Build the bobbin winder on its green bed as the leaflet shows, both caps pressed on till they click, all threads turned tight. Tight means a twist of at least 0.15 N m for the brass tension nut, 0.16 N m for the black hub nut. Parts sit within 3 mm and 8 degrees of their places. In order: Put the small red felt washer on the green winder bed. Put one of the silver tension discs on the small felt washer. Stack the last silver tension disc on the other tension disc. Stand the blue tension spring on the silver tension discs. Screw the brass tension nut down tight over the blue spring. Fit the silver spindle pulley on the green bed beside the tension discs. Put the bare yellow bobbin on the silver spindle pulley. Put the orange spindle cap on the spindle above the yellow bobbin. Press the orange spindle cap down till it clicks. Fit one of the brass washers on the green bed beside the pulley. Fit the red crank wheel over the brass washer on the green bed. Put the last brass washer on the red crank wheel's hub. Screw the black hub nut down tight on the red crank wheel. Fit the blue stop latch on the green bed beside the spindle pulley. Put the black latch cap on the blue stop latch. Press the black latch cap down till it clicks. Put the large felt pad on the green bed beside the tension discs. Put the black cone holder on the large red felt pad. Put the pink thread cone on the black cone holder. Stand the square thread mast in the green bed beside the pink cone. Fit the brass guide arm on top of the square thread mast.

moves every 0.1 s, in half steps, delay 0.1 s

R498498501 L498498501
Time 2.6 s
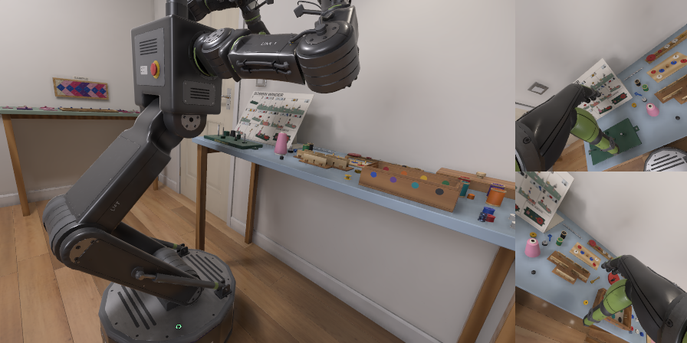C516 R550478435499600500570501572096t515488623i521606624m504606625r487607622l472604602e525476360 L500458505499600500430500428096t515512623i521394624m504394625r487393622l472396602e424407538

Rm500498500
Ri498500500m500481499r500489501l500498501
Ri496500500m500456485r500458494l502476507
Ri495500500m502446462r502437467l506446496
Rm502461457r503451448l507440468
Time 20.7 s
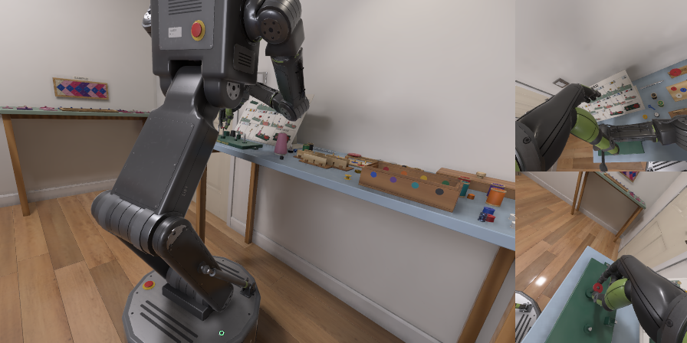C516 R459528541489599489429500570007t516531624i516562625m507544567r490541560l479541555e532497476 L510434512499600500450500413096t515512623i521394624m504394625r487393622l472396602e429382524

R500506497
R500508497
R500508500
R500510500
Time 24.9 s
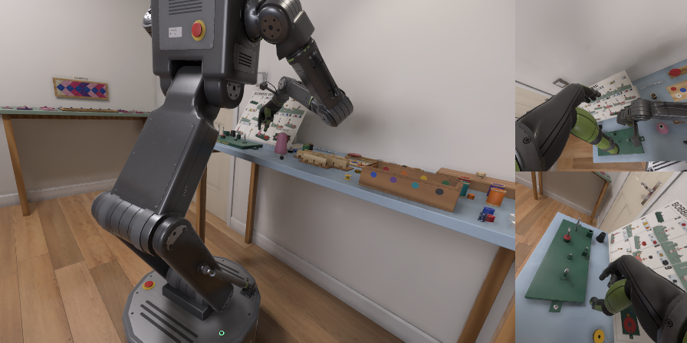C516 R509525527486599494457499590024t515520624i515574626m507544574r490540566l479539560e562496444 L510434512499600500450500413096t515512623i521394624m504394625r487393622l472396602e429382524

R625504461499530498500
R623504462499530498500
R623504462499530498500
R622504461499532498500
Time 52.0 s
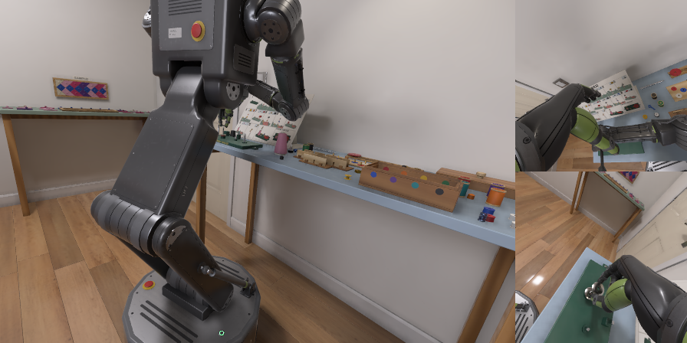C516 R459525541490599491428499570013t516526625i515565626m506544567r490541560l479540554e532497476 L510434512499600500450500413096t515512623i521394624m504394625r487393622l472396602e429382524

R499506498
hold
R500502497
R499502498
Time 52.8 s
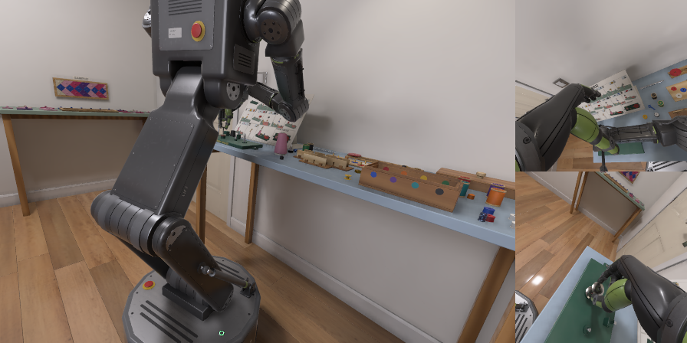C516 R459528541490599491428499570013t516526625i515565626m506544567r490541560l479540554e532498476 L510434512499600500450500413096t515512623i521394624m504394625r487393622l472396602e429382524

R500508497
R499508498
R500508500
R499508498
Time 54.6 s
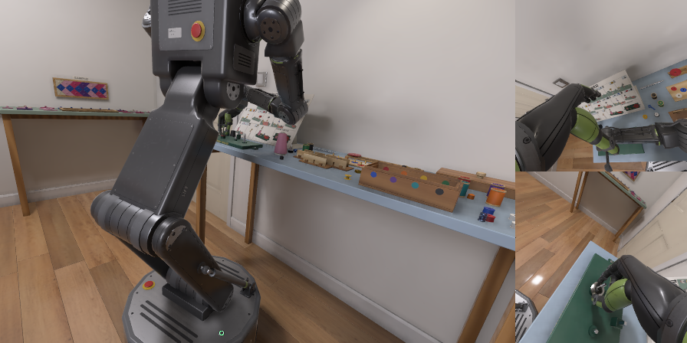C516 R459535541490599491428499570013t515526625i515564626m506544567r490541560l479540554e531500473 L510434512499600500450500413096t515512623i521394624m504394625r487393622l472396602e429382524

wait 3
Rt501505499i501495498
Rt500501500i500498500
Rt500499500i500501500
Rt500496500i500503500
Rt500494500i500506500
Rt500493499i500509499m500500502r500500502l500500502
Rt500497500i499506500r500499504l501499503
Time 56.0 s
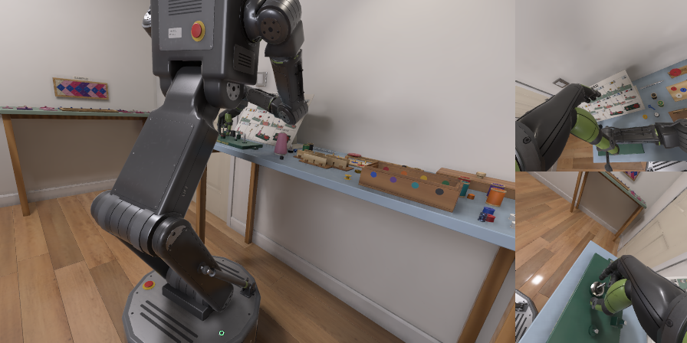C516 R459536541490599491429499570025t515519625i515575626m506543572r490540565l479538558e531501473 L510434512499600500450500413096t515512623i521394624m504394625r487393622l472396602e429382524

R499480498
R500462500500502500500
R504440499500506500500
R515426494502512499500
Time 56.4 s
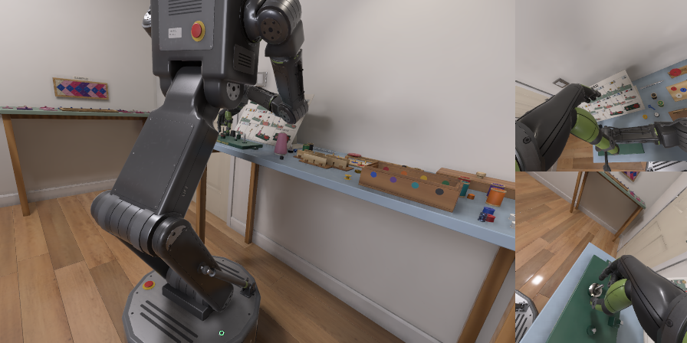C516 R459532541490599491429499570024t515520625i515574626m506543574r490540566l479539559e531499474 L510434512499600500450500413096t515512623i521394624m504394625r487393622l472396602e429382524

R555434477502526499500
R597448460500540500500
R629470443500552500500
R645486434499562498500
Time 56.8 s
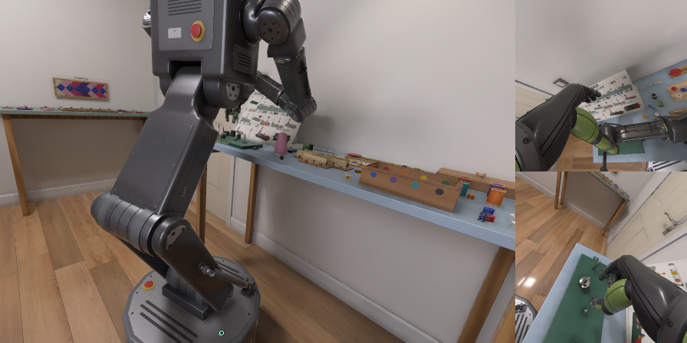C516 R471518537489599494444499583024t515520625i515574626m506543574r490540566l479539559e540498470 L510434512499600500450500413096t515512623i521394624m504394625r487393622l472396602e429382524

R648496428499566498500
R642500424499566498500
R636502421498566497500
R628502422498566497500
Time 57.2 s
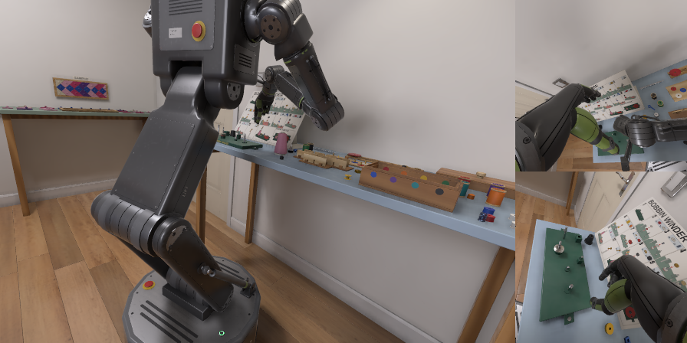C516 R503517523488599500488499599024t515520625i515574626m506543574r490540566l479539559e557501446 L510434512499600500450500413096t515512623i521394624m504394625r487393622l472396602e429382524

R622502419498566497500
R618502417496566495500
R614502415496568495500
R610502413498568497500
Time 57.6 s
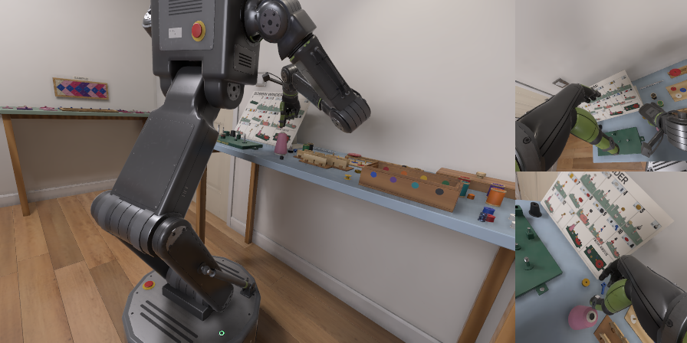C516 R530517506491599504538500593024t515520625i515574626m506543574r490540566l479539559e565498422 L510434512499600500450500413096t515512623i521394624m504394625r487393622l472396602e429382524

R605502409498568497500e520452404
R601502407496566498500
R598500404496566498500
R593500400496568498500
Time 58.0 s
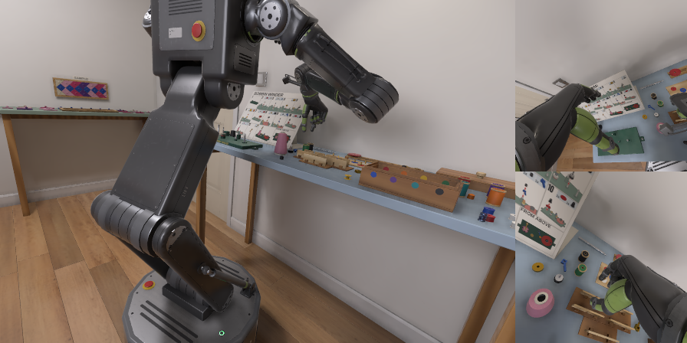C516 R554518487495600506578500562024t515520625i515574626m506543574r490540566l479539559e569488401 L511434512499600500450500413096t515512623i521394624m504394625r487393622l472396602e429382524

R588502399496566498500
R583502400496564498500
R574500407497560500500e497428445
R564500414497554500500e478472449
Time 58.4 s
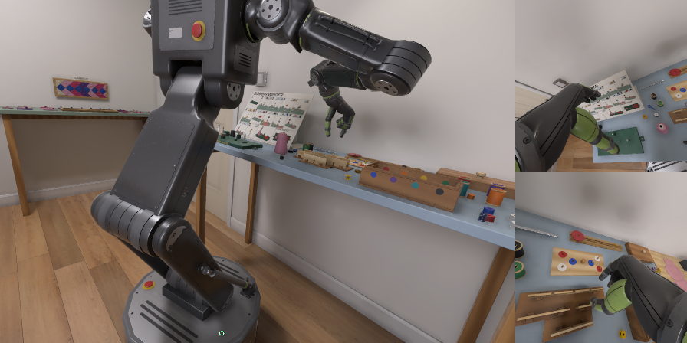C516 R574518466498600506598501518024t515520625i515574626m506543574r490540566l479539559e571470385 L511434512499600500450500413096t515512623i521394624m504394625r487393622l472396602e429382524

R565502409497554500500e455516448
R571502394496562501500e442538448
R572502381496566501500e438542456
R570502375496568501500e444534464
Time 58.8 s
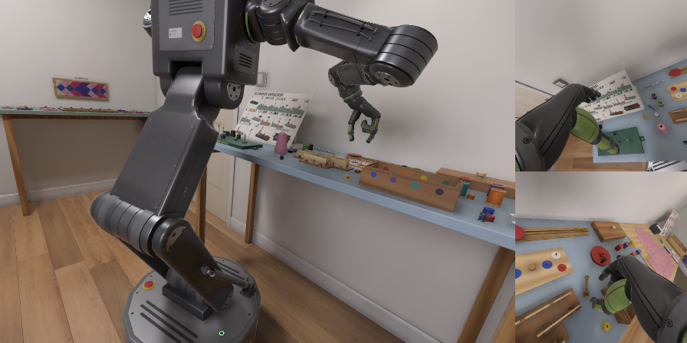C516 R590518446500600505597501475024t515520625i515574626m506543574r490540566l479539559e563471373 L510434512499600500450500413096t515512623i521394624m504394625r487393622l472396602e428382524

R566502370496568501500e453526472
R562502374496564501500e463520480
R555504378496560501500e472516486
R547502387496554501500e481510491
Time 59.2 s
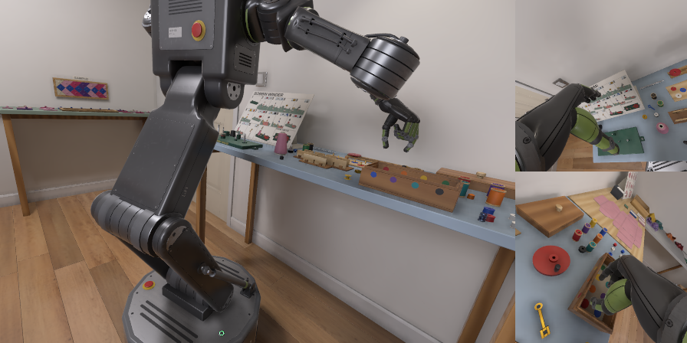C516 R605519419501600503574501432024t515520625i515574626m506543574r490540566l479539559e552477367 L510434511499600500450500413096t515512623i521394624m504394625r487393622l472396602e429382524

R537500401497546500500e488506494
R527500418498536501500
R518502443498524501500
R507500475497512500500
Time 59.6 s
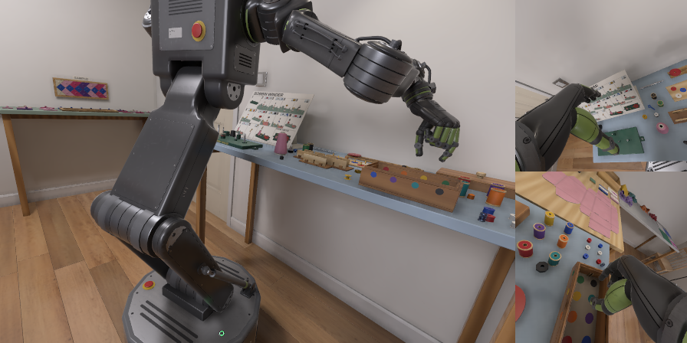C516 R614519398501600502546501411024t515520625i515574626m506543574r490540566l479539559e549479365 L510434511499600500450500413096t515512623i521394624m504394625r487393622l472396602e428382524

hold
hold
R497498500
hold
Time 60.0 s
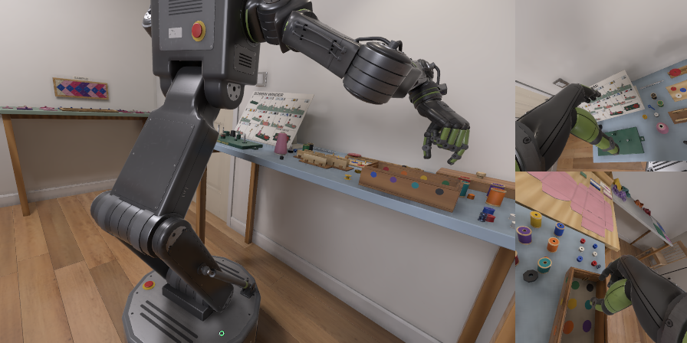C516 R615519395501600501542500409024t515520625i515574626m506543574r490540566l479539559e549479365 L510434512499600500450500413096t515512623i521394624m504394625r487393622l472396602e428382524

R497498500
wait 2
R499486498500502500500t500506500i500494500
R501476492500504500500
R508486470500512500500t500506500i500494500
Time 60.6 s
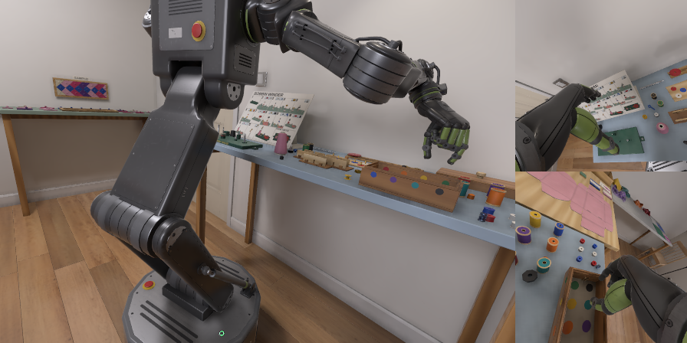C516 R615519395501600500541500409022t515521625i515572626m506543574r490540566l479539559e549479365 L510434511499600500450500413096t515512623i521394624m504394625r487393622l472396602e428382524

R516506444500520500500t500502499i500497499
R522524425500530500500t500506499i500494499m500500498r500500498l500500499e497500500
R524536414500538500500t500503499i500497499m499500500r500501500l501500500e505500504
R523544416500540500500t500504499i500496499m500500498r500500498l500501499
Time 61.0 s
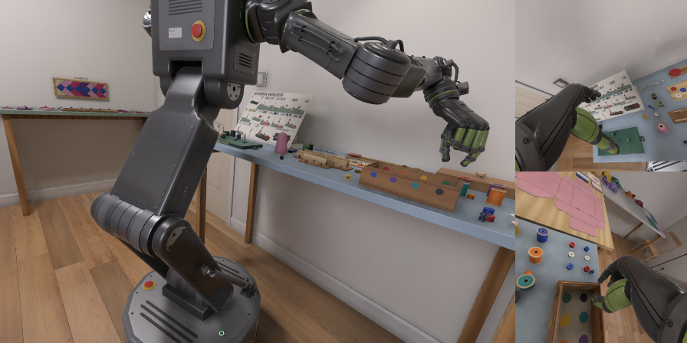C516 R619520384500600501527501404012t515527624i516565625m506543573r490540565l479539559e549479365 L510434512499600500450500413096t515512623i521394624m504394625r487393622l472396602e428382524

R520550426500538500500t500498500i499502500m500500502r500500501l500500501
R514550445499532498500t500502500i500498500m500500501r499500500l500501500
R509548464499524498500m500500498r500500498l500500498
R504540482499516498500r500500497
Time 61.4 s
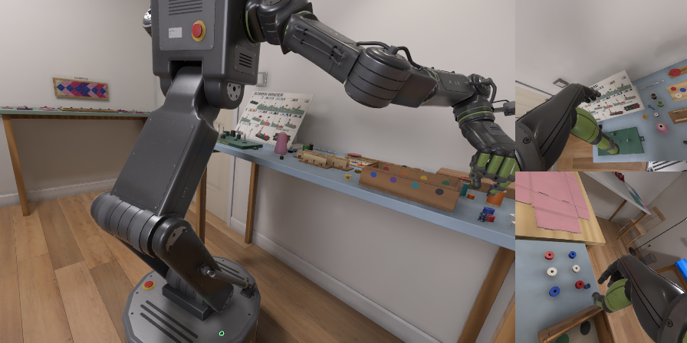C516 R623531368500600501500501400009t515529624i515564625m506543574r490540565l479539559e551481368 L510434511499600500450500413096t515512623i521394624m504394625r487393622l472396602e428382524

R503530493499510498500t500498501i500503501m500500501r500500502l500500501
R500518500r500500502
R498506501500500500500i499503501r500500502
Rt500499500r500500501
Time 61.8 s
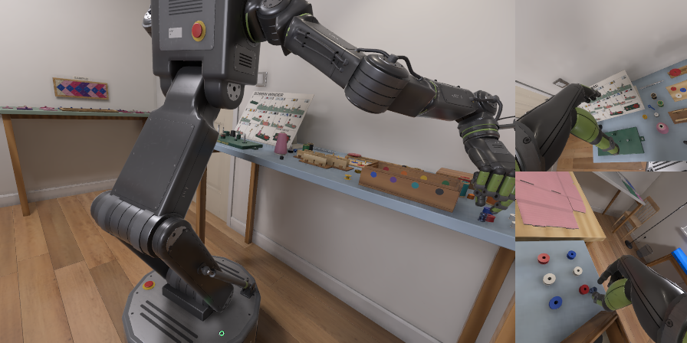C516 R625538366500600501491501400009t515530624i516564625m506543573r490540565l478540559e553483371 L510434512499600500450500413096t515512623i521394624m504394625r487393622l472396602e428382524

R497498500m500500501l501499501
hold
hold
R498506501
R497514500
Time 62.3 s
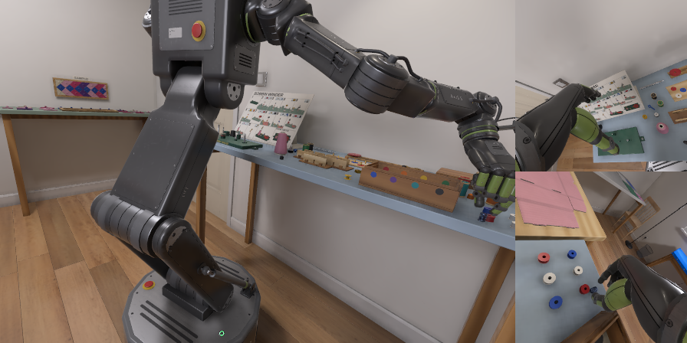C516 R625539366500600501491501400011t515529624i515566626m506543574r490540566l479539560e553483371 L510434511499600500450500413096t515512623i521394624m504394625r487393622l472396602e428382524

R497518500
R498516501
R498510501
R497504500e503496500
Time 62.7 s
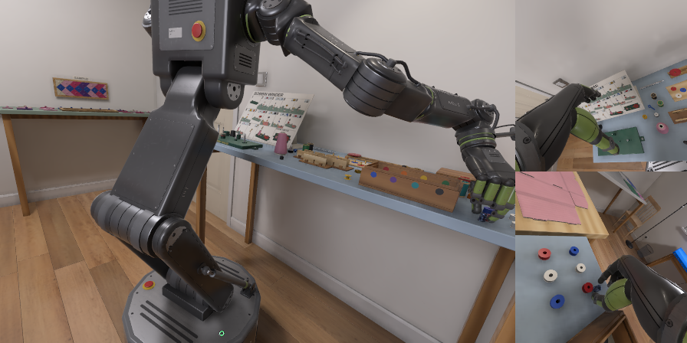C516 R624543366500600501491501400011t515529624i515566626m506543574r490540566l479539560e553485372 L510434511499600500450500413096t515512623i521394624m504394625r487393622l472396602e428382524

hold
R498498501
hold
hold
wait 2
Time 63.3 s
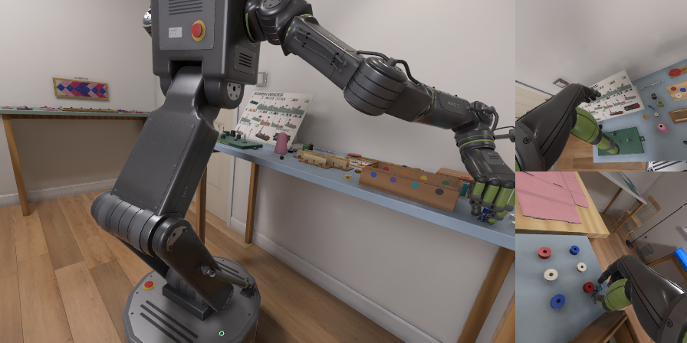C516 R624544366500600501491501400011t515529624i515566626m506543574r490540566l479539560e553484372 L510434511499600500450500413096t515512623i521394624m504394625r487393622l472396602e428382524

hold
R498496501
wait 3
Rt500505500i501493500
hold
Rt500505500i501493499
Rt500504500i501493500
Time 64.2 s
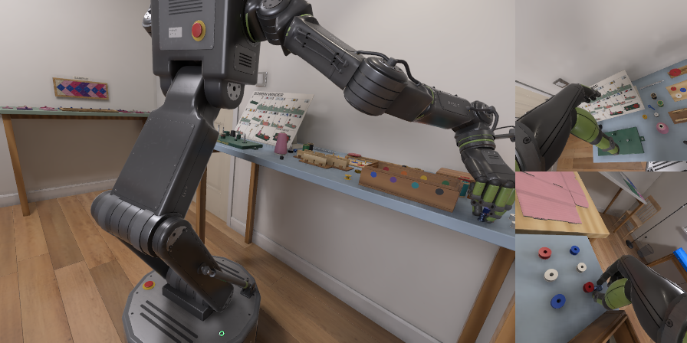C516 R625544366500600501491501400005t515532624i516561626m506543574r490540566l479539560e553484372 L510434511499600500450500413096t515512623i521394624m504394625r487393622l472396602e428382524

Rt500502500i500495500
Rt500504499i500495498m500500499r500500499l500500499
Rt501508497i501492496m500500497r500500497l500500498
Rt501510496l501500497
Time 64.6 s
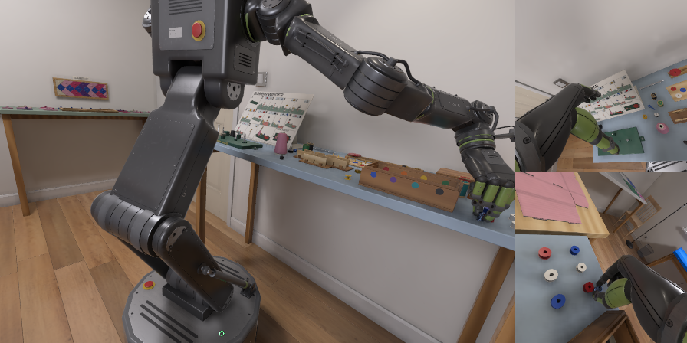C516 R624544366500600501491501400002t515533625i516557626m506543574r490540566l479539559e553484372 L510434511499600500450500413096t515512623i521394624m504394625r487393622l472396602e428382524

Rt501511497i502490497m500500497r500500497
Rt500505499i501495499m500500497r500500497l501501497
Rt500504500i501496499m500500497r500500497
Rt499499501i499500501m500500504r500500504l500500503
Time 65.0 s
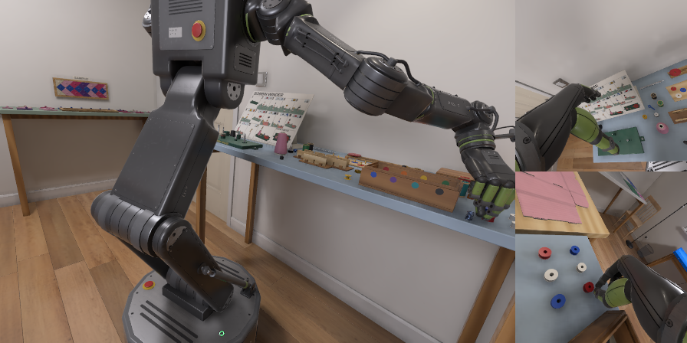C516 R625544366500600501491501400000t515540623i517551624m506543570r490540562l479539556e553484372 L510434511499600500450500413096t515512623i521394624m504394625r487393622l472396602e428382524

Rt500501501
Rt500502501i500499501
Rt500504500i500498500l500500501
Rt500502499i500497499
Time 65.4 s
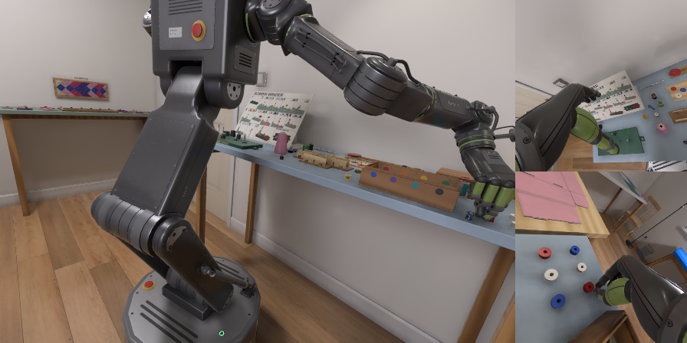C516 R625544366500600501491501400000t515540625i516553626m506543574r490540566l479539559e553484372 L510434511499600500450500413096t515512623i521394624m504394625r487393622l472396602e428382524

Rt501508497i502491497m500500499r500500499l500500499
Rt500505498i501494498m500500497r500500497l500500497
hold
Rm500500497r500500497l500500498
Rm500500497r500501498l500501498
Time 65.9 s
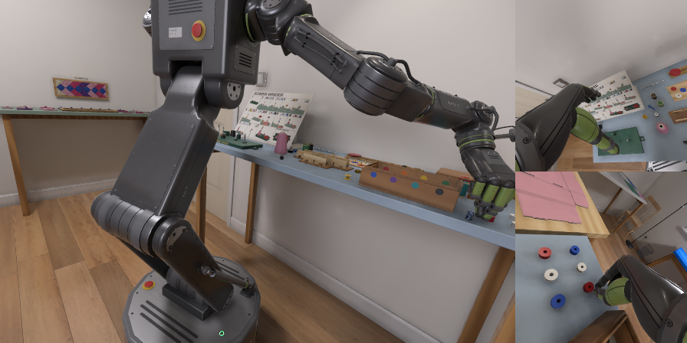C516 R624544366500600501491501400000t515540624i517551625m506543572r490540564l479539557e553484372 L510434511499600500450500413096t515512623i521394624m504394625r487393622l472396602e428382524

hold
R498488501t501502499i501498499m500500499l501500500
R498476501t500495500i499506501m500500503r500500502l500500502
R496468501500510500500t500489500i498514501m500500505r500499503l500500503
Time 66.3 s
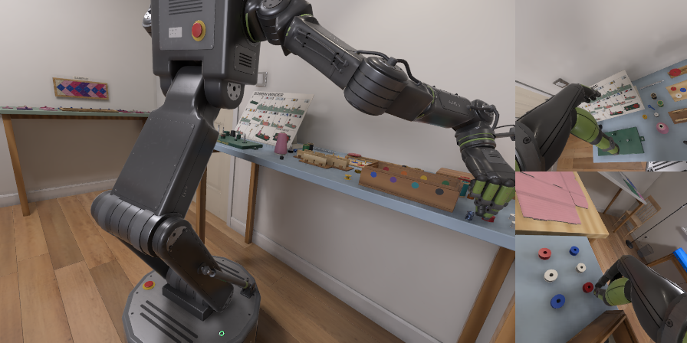C516 R625542366500600501491501400000t515539624i517552625m506543569r490541562l479540556e553484372 L510434511499600500450500413096t515512623i521394624m504394625r487393622l472396602e428382524

R490468500500522500500t500489500i498514500m500500505r500499503
R486474501500532500500i499509499m500500502r500500502l500500502
R481484501500540500500m500500501r500500502
R480492502500544500500i500501500
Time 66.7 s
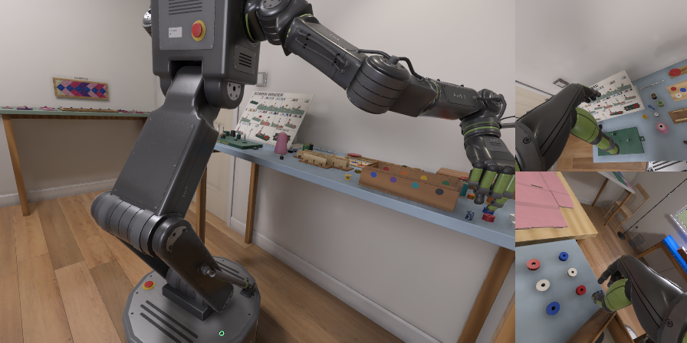C516 R623537366500600501473501404011t515529624i515565625m506543574r490540565l478540559e554483373 L510434511499600500450500413096t515512623i521394624m504394625r487393622l472396602e428382524

R478496501500544500500l501499501
R480502500500538500500e515498514
R483508500500532500500e515490507
R488508501500522500500e511490505
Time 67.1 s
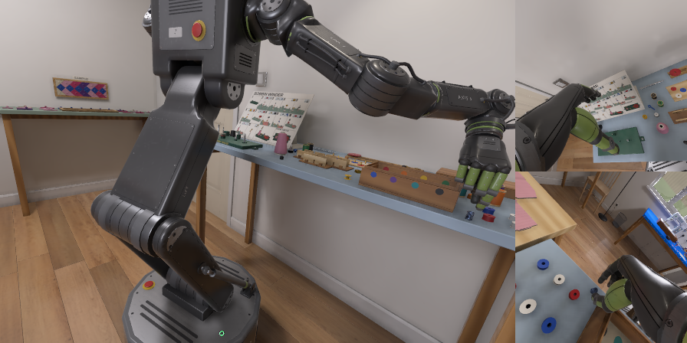C516 R619537366500600501445501416012t515528624i515566625m506543575r490540566l479539560e557484376 L510434512499600500450500413096t515512623i521394624m504394625r487393622l472396602e428382524

R496506501
hold
hold
hold
R494504502
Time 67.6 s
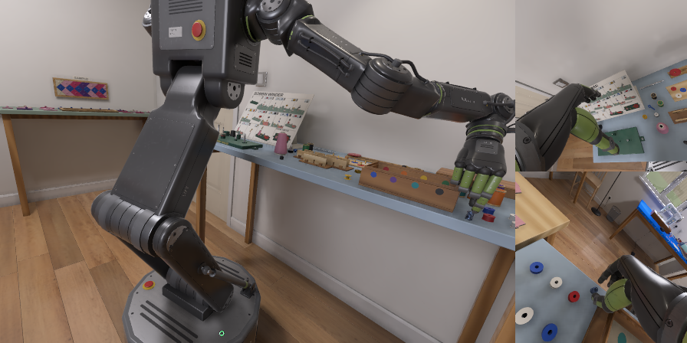C516 R618539366500600501440501420012t515528624i515566625m506543575r490540566l479539560e558483377 L510434512499600500450500413096t515512623i521394624m504394625r487393622l472396602e428382524

R492514503t500501500
R494518502
R496518501
R497514500
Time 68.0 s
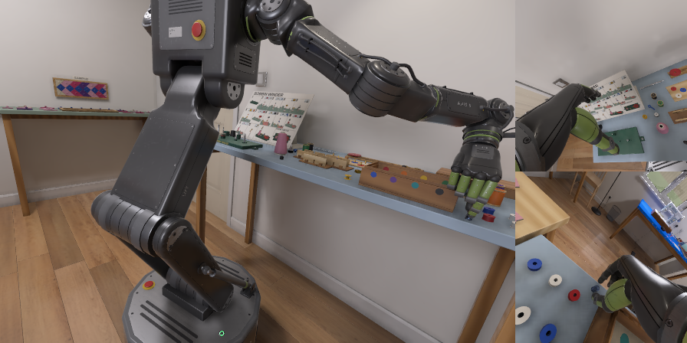C516 R617542366500600501440501420011t515529624i515566625m506543575r490540566l479539560e558485378 L510434512499600500450500413096t515512623i521394624m504394625r487393622l472396602e428382524

R497510500
hold
hold
hold
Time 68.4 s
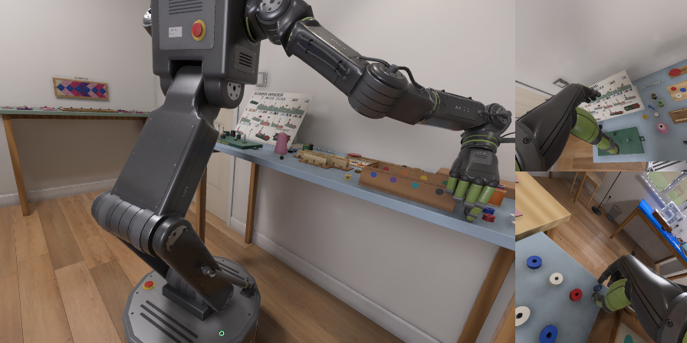C516 R617544366500600501440501420011t515529624i515566625m506543575r490540566l479539560e558486378 L510434512499600500450500413096t515512623i521394624m504394625r487393622l472396602e428382524

Rt500504500i500495500
hold
Ri500495500
Rt500503500i501495500
Rt500503500i501495500
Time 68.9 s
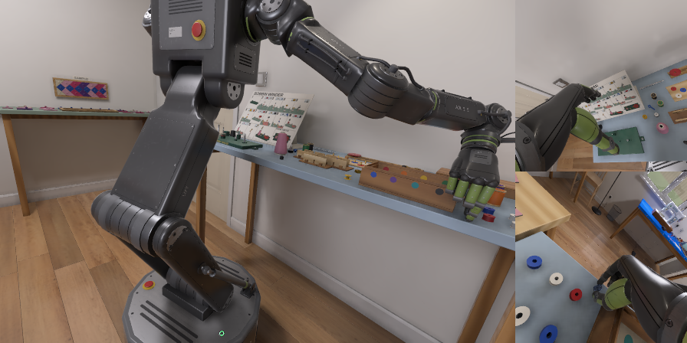C516 R617544366500600501440501420004t515533624i515561626m506543575r490540566l479539560e558486378 L510434512499600500450500413096t515512623i521394624m504394625r487393622l472396602e428382524

Rt500503500i501494500
Rt500501500i500497499
Rt500505498i501493497m500500498r500501498l500501498
Rt500507498i501493497m500500497r500500497l500500497
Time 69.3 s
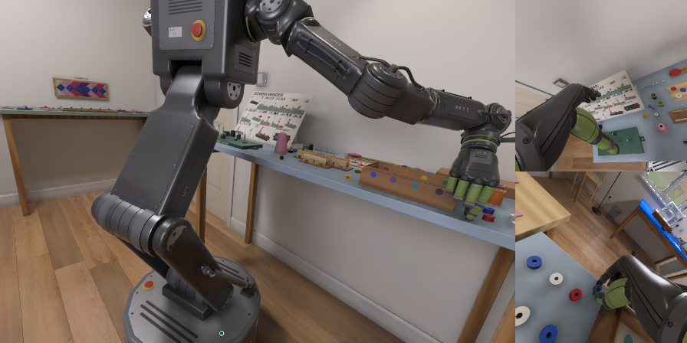C516 R617544366500600501440501420002t515533624i516558626m506543574r490540566l479539560e558486378 L510434512499600500450500413096t515512623i521394624m504394625r487393622l472396602e428382524

Rt500508498i501493498m500500497
Rt501508498m500500497r500500497l500500497
Ri501493498m500500497r500500497
Rm500500497r500500497l501501498
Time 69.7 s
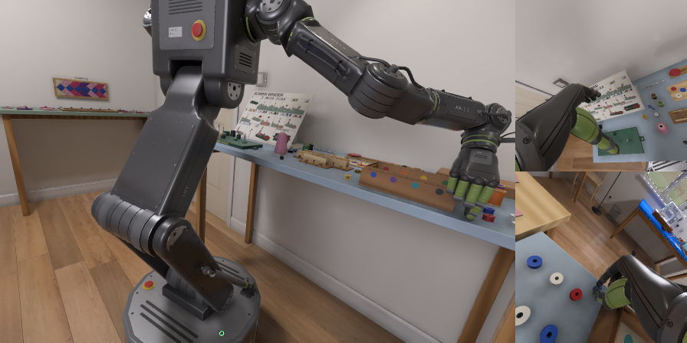C516 R617544366500600501440501420001t515534624i516557626m506544571r491540562l479539556e558486378 L510434512499600500450500413096t515512623i521394624m504394625r487393622l472396602e428382524

Rm500500497r500500497l501501498
Re500512510
Rm500500497r499501498l500501498e499520516
R498492501
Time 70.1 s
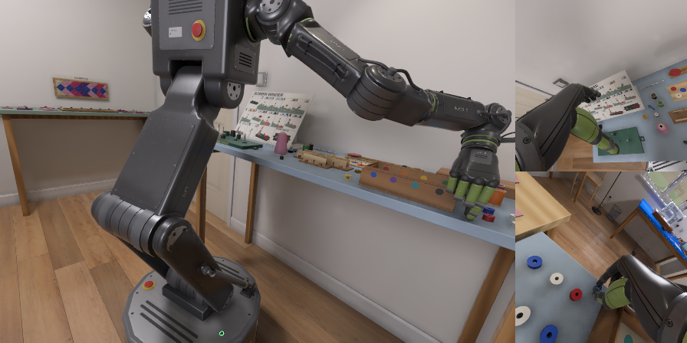C516 R617544366500600501440501420001t515534624i516557626m507544567r491540559l479540554e557487379 L510434512499600500450500413096t515512623i521394624m504394625r487393622l472396602e428382524

R498476501
R498458501499492496500m500501499r500501499l500500499e493478473
R495440506503474488500e470474445
R491422521505458479500e450482438
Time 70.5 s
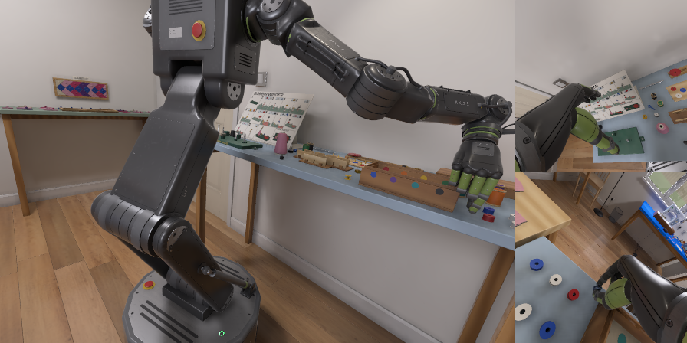C516 R618538367503600501444503417002t515534624i516557626m507545565r490541558l479541552e556486377 L511434512499600500450500413096t515512623i521394624m504394625r487393622l472396602e428382524

R487412547505446476500e447490447
R486414572508438477500e452494461
R481434603509432479500e461500474
R478456627509428481500e472504486
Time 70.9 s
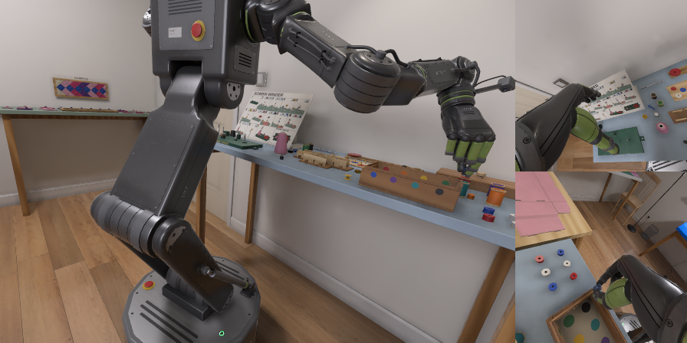C516 R615520379518598511485514402002t515534624i516557626m507545565r490541558l478541552e545483365 L510434511499600500450500413096t515512623i521394624m504394625r487393622l472396602e428382524

R474478635508426487500e485504493
R471492634505428494500e499498498
R467500632500432500500e522490506
R465500629495436504500e542480514
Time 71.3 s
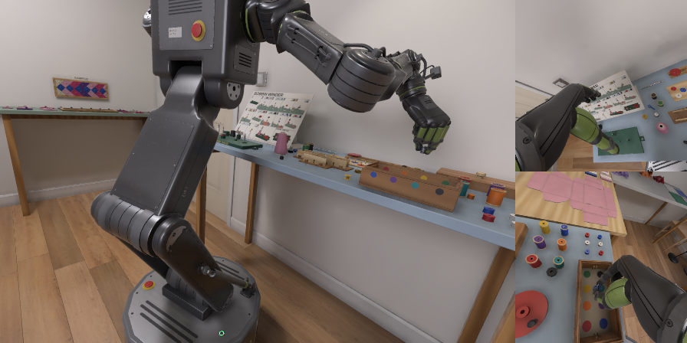C516 R609516408516596525538517409002t515534624i516557626m507545565r490541558l478541552e542483363 L510434511499600500450500413096t515512623i521394624m504394625r487393622l472396602e429382524

R463500626492440506500e556476523
R460498623491442504500e566466529
R455498619490442503500e571458537
R451498617491440501500e574450545
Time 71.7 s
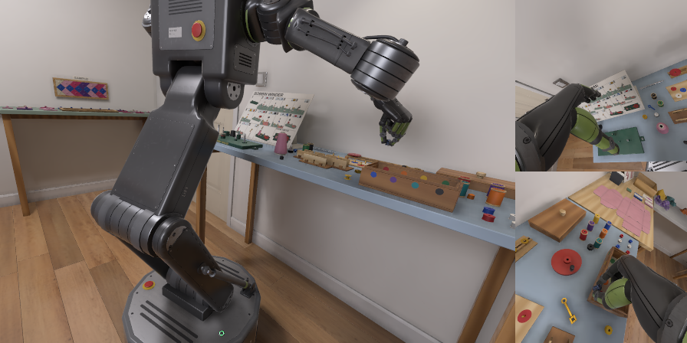C516 R600517434503598522574513434002t515534624i516557626m507545565r490541558l478541552e554477368 L510434512499600500450500413096t515512623i521394624m504394625r487393622l472396602e429382524

R447498615492440499500
R448498602494442495500
R458498575496454495500
R467498553500468497500
